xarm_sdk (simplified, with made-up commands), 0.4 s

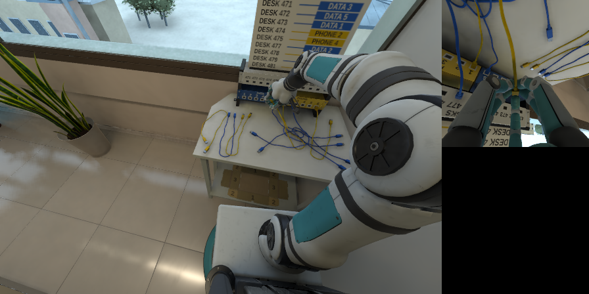R 617 5 175, 46 15 -88, 32 89 32, 18, tips 0 -13 145, 13 -3 146, 8 11 147, -14 20 145, -12 -4 147. Base. Camera 14 194 616, 58 5 -81, 9 -100 0
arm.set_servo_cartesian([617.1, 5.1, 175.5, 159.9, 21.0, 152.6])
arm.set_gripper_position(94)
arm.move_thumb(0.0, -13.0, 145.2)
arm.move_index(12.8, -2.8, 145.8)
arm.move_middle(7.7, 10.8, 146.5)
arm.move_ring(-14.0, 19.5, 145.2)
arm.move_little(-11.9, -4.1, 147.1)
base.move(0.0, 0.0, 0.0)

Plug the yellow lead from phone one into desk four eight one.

arm.set_servo_cartesian([587.2, -85.7, 188.6, 153.4, 23.3, 134.4])
arm.set_gripper_position(14)
arm.move_thumb(0.0, -2.0, 139.2)
arm.move_index(-5.2, 2.2, 134.7)
arm.move_middle(-4.3, -5.2, 134.5)
arm.move_ring(-4.0, 5.5, 137.2)
arm.move_little(8.1, 2.9, 134.1)
